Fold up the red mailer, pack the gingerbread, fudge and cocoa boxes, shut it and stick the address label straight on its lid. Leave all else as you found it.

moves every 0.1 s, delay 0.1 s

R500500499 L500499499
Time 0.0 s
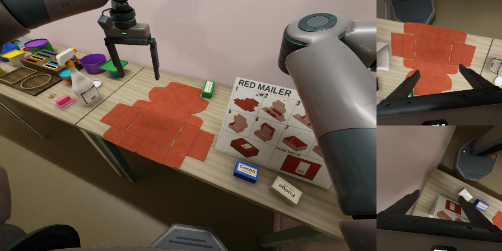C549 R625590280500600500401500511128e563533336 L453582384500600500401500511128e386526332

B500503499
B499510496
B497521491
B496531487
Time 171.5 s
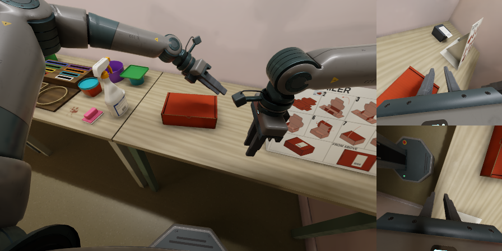C549 R548606318499600497511503599028e631529306 L535599382577564497541447426032e414525344

B504445502
L498499499 B504453502
B503464502
B502476501
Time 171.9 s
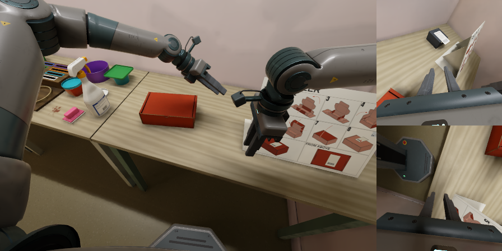C549 R547606318499600497511503599028e630529307 L534599382576564497541447426032e412525344

B501490500
hold
hold
hold
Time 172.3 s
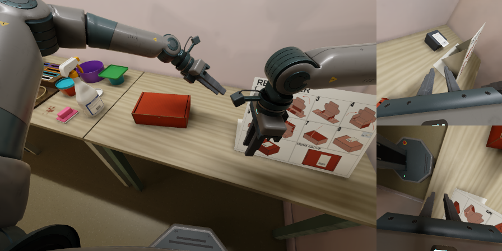C549 R547606318499600497511503599028e630529307 L533599382577564497541447426032e412525344

hold
hold
hold
hold
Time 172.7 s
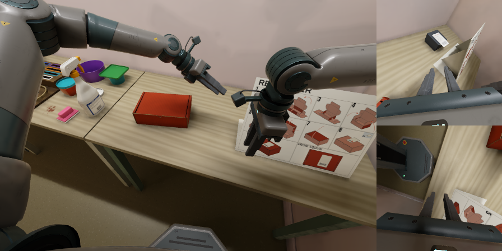C549 R547606318499600497511503599028e631529306 L534599382577564497541447426032e413525344

hold
L508502500493496497500
L517505502487492494500
L524508503481490492500
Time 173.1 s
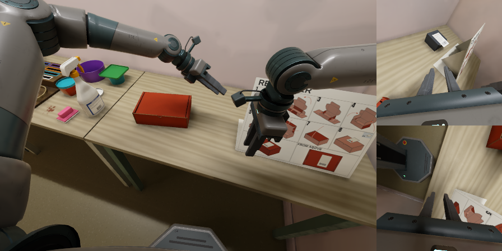C549 R547606318499600497511503599028e631529307 L535599383577564497542446427032e414526344

L525508505480489492500
L526507504479488491500
L526507504479488491500
L526508504479487491500
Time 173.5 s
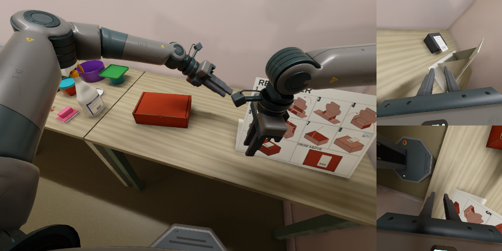C549 R547606318499600497511503599028e631529306 L542601384582557493544430443032e418536347

L526508504479488491500
L526508504480488491500
L526508504480488491500
L526508504480488491500
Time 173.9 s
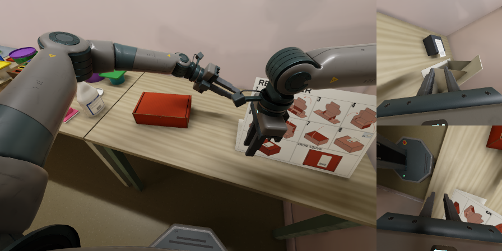C549 R547606318499600497511503599028e631529306 L551605386589545493542414472032e422547349

L526508504479487491500
L525508504479487491500
L526508504479488491500
L526507504479488491500
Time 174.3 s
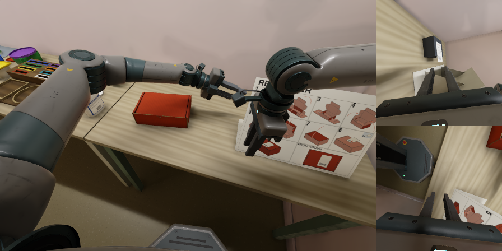C549 R547606317499600497511503599028e631529306 L560608387594535496535406499032e427558349

L526508504479488491500
L529509502479488491500
L531512501480488491500
L536516495482489492500
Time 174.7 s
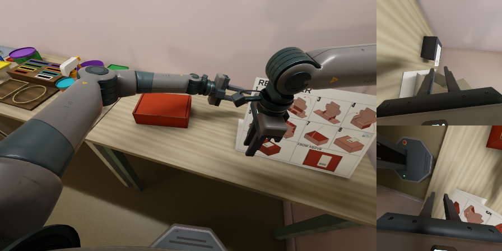C549 R547606318499600497511503599028e631529306 L569611389597525501524406526032e432568348

L539519491485491493500
L538520485492494496500
L533520484498497499500
L524515485501500500500
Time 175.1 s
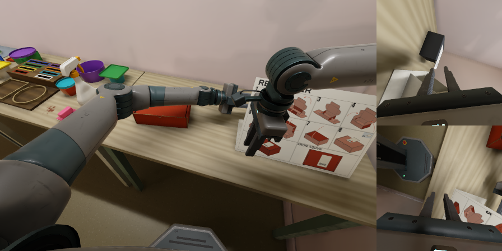C549 R547606318499600497511503599028e631529306 L582617387598518508513411544032e442581346

L515510489
L507505493
hold
L500499498
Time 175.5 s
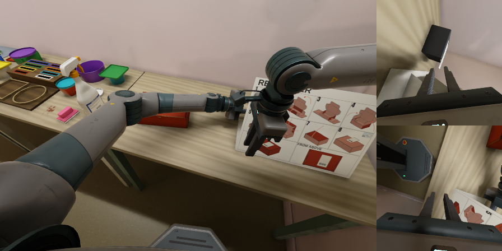C549 R547606318499600497511503599028e630529306 L588621383598518508513411544032e447585344

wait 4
L498498499
hold
hold
hold
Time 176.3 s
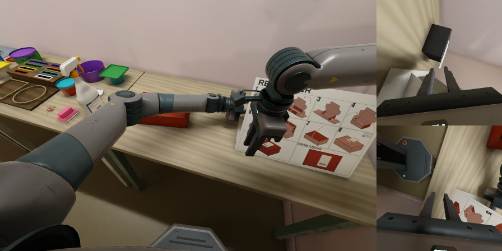C549 R547606318499600497511503599028e630529306 L589621383598518508513411544032e447585344

L513500501
L526502502
L533503501
L530502501
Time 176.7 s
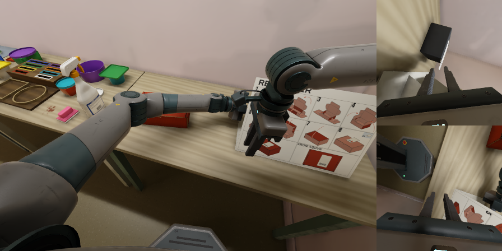C549 R547606318499600497511503599028e631529306 L592622383598518507513411543032e452586344

L524498502
L518494501500499500483
L509489501
L500486501
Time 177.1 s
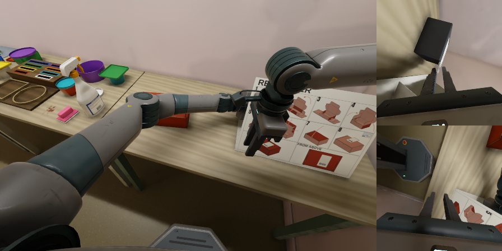C549 R547606318499600497511503599028e630529307 L602622384598518508513411544015e462585342

L497488500
hold
hold
L499498499500500500485
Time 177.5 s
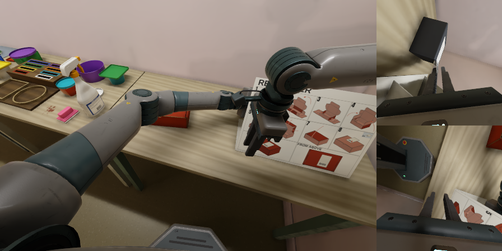C549 R547606318499600497511503599028e630529307 L601619384598518508513411544015e461583343

hold
hold
hold
hold
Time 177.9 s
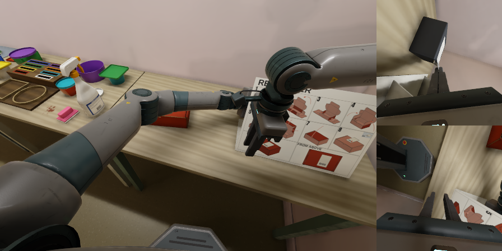C549 R547606318499600497511503599028e630529307 L601619384598518508513411544000e461583343

hold
L499480502
L500461504
L500452505501500500500
L499455504
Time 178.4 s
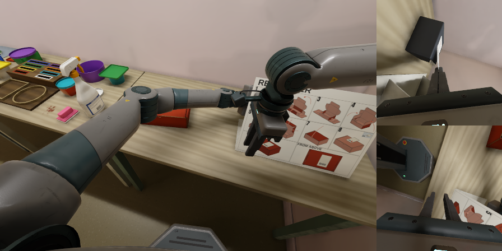C549 R547606318499600497511503599028e630529306 L601616385598518508513411544000e461579344

L496460506
L489464510
L473466518
L457469525
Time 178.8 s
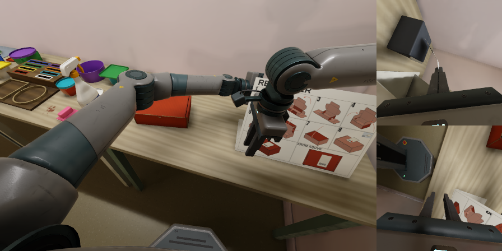C549 R547606318499600497511503599028e630529307 L601600388598519508513411543000e459568347

L444474527
L438481524e454482506
L434488520
L431494517
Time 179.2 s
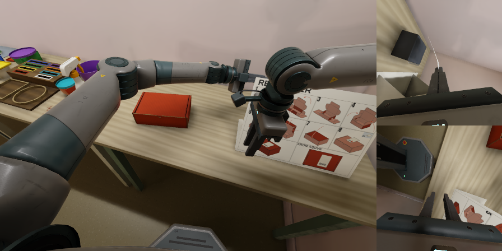C549 R547606318499600497511503599028e630529306 L585592396598518508513411543000e446560350

L430496516
R499499500 L430497514
R495499505 L430497510500500500500
R490499514501500500500 L430497505500499500500
